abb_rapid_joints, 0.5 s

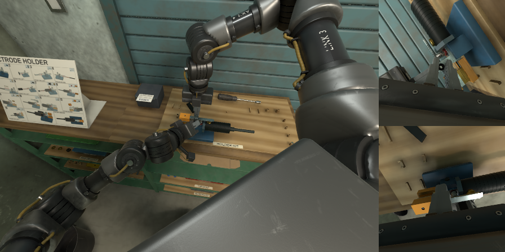R joints 113 37 -126 113 -63 9 -158, 488 -289 116, 0 -1 -100, -63 -78 0, 0. L joints 47 -1 -76 102 -20 -45 109, 439 -250 112, 38 -83 -41, 45 55 -70, 13. Torso joints 754. Base. Head -30 52. Camera 115 -38 593, 54 -31 -79, -50 -87 0
T_ROB_R: MoveAbsJ [113.5,36.8,-126.2,113.2,-63.3,8.7,-158.5], vmax, fine, tool0;
T_ROB_R: g_MoveTo 0.0;
T_ROB_L: MoveAbsJ [47.3,-0.7,-76.3,101.5,-19.6,-45.5,108.7], vmax, fine, tool0;
T_ROB_L: g_MoveTo 12.7;
Set_torso [754.4];
Set_base [0.0,0.0,0.0];
Set_head [-29.9,51.9];

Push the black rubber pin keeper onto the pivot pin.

T_ROB_R: MoveAbsJ [113.5,36.8,-126.2,113.3,-63.3,8.7,-158.4], vmax, fine, tool0;
T_ROB_R: g_MoveTo 0.4;
T_ROB_L: MoveAbsJ [47.1,-1.0,-76.5,101.5,-19.0,-45.8,108.3], vmax, fine, tool0;
T_ROB_L: g_MoveTo 7.2;
Set_base [0.1,0.0,0.0];
